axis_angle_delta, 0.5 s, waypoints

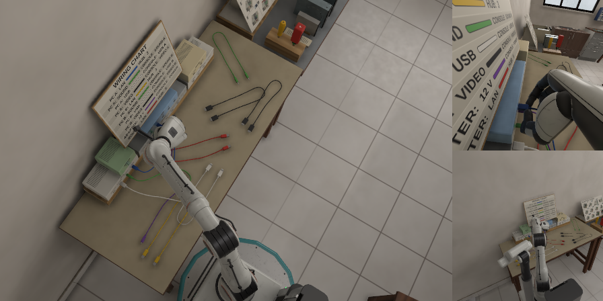R 668 -375 115, 44 -9 -89, -21 -98 0, 0, tips 22 52 153, 26 80 156, 9 64 89, -14 61 80, -31 59 73. Base. Camera 136 172 1973, 13 -31 -94, -85 -52 6

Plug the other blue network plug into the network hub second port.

position: 1.0 0.0 0.1; rotation: -0.07 0.08 -0.99 3.8; thumb: 0.8 2.7 -1.6; index: 0.6 -2.7 -1.7; middle: 0.0 0.0 0.0; ring: 0.0 0.0 0.0; little: 0.1 0.0 0.1
